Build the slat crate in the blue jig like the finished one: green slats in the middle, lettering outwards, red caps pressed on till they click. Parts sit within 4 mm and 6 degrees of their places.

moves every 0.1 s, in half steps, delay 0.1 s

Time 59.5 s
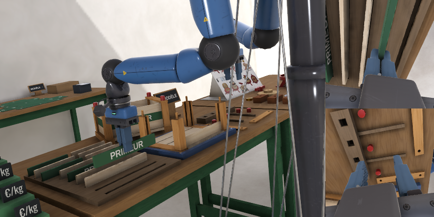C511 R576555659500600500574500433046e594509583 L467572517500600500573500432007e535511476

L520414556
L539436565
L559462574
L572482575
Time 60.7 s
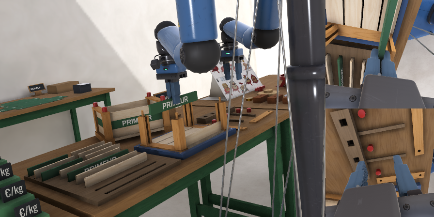C511 R576555659500600500574500433046e594509583 L509554558499600500573500432007e525511481

L581500556501498499500
L561504541
L539508526
L518506513
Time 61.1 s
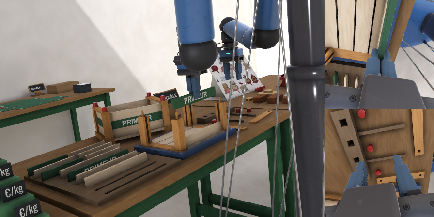C511 R576555660500600500574500433046e594509583 L527555570500600500574500432007e525511492

L506502503
hold
hold
L500504500501500499500
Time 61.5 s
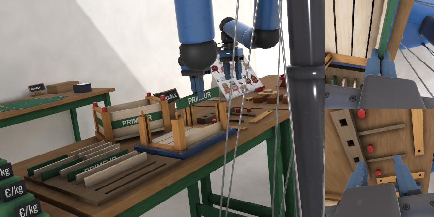C511 R576555659500600500574500433046e594509583 L529556571500600500574500432007e525511492

L500508500
L500512500503500497500
L500514500
L500516500501500499500
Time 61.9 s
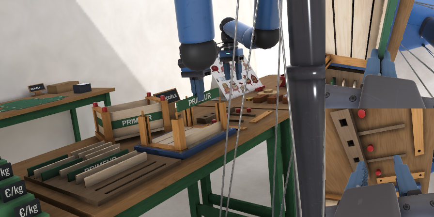C511 R576555659500600500574500433046e594509583 L529558571502600502574500432007e525511491

L500516500501500499500
L500516500
L500516500
L499512499
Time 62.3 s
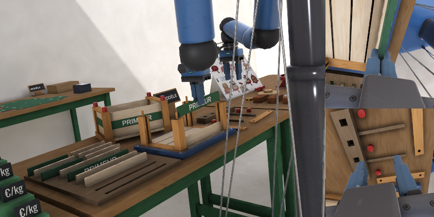C511 R576555659500600500574500433046e594509583 L529561571503600502574500433007e525511490

L497506497
hold
L499500496
L500504497
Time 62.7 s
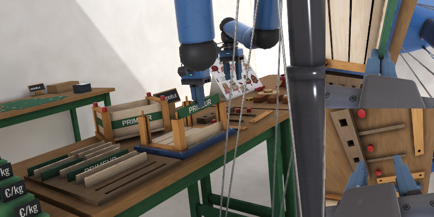C511 R576555659500600500574500433046e594509583 L528563571503600502574500432007e525511489

L500508500499500501500
L501510501496500504500
L501512501496500504500
hold
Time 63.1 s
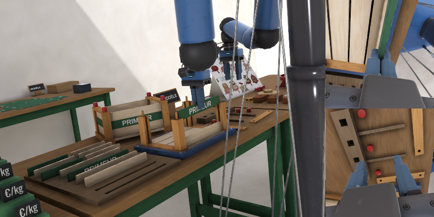C511 R576555659500600500574500433046e594509583 L528565571501600500574500432007e525511491

hold
L500500500
hold
L500502500
L500520500
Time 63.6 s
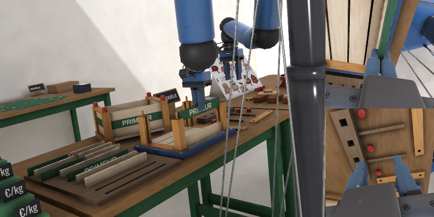C511 R576555659500600500574500433046e594509583 L528566571500600500574500432007e525511491

L501540501
L501550501
L500552500
L499542499
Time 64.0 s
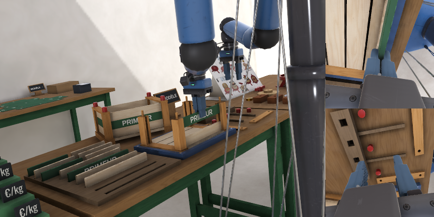C511 R576555659500600500574500433046e594509583 L529575571500600500574500432007e525511491

L499526499
L501512499
hold
hold
